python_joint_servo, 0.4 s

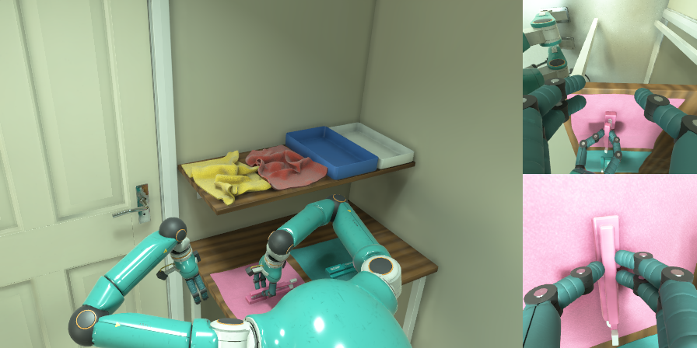R joints 122 46 -67 135 83 -100 117, 384 -27 46, 32 2 -95, 95 -6 31, 10, tips 0 -14 145, 12 13 146, -12 13 146. L joints 94 85 -29 128 -64 96 70, 392 195 122, 1 -26 -97, 100 -4 2, 49, tips 0 34 145, 12 -32 147, -12 -32 147. Torso joints 310. Base. Camera -629 612 1069, 76 -46 -46, -50 -86 4
right.servo_j([2.121, 0.811, -1.165, 2.349, 1.454, -1.737, 2.041])
right.gripper.move(0.010)
right.move_thumb(0.000, -0.014, 0.145)
right.move_index(0.012, 0.013, 0.146)
right.move_middle(-0.012, 0.013, 0.146)
left.servo_j([1.645, 1.487, -0.504, 2.235, -1.122, 1.678, 1.215])
left.gripper.move(0.049)
left.move_thumb(0.000, 0.034, 0.145)
left.move_index(0.012, -0.032, 0.147)
left.move_middle(-0.012, -0.032, 0.147)
torso.move(0.310)
base.move(0.000, 0.000, 0.000)

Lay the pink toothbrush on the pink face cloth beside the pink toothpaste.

right.servo_j([2.106, 0.772, -1.156, 2.269, 1.569, -1.719, 2.008])
right.gripper.move(0.000)
right.move_thumb(0.000, -0.006, 0.142)
right.move_index(0.012, 0.007, 0.144)
right.move_middle(-0.012, 0.008, 0.144)
left.servo_j([1.645, 1.488, -0.503, 2.235, -1.120, 1.677, 1.215])
left.gripper.move(0.050)
left.move_index(0.012, -0.033, 0.146)
left.move_middle(-0.012, -0.033, 0.146)
